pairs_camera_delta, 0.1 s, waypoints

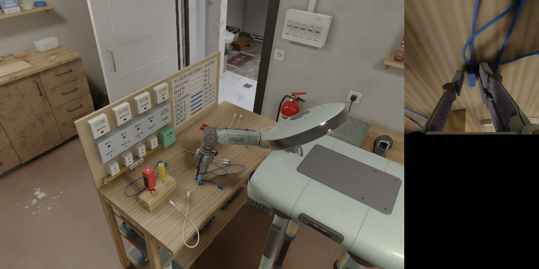R -14 215 1500, -21 86 47, 61 49 -62, 27. Base. Camera 1919, 1 -79 -62

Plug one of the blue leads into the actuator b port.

position x=+0 y=+1 z=+0 rotation rx=+0.2 ry=+0.1 rz=-0.1 grip=-27 | base forward=+0 left=+0 turn_left=+0.0
